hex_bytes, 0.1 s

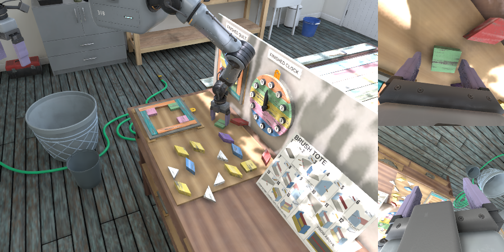R -547 399 822, 0 100 0, -91 0 41, 94. L 181 992 1273, 7 100 -5, 79 -9 -61, 82. Base. Camera 1034, 0 63 78, 100 -1 0

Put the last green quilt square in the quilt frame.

8008008008008008000007FF8018168008008001FF800800800
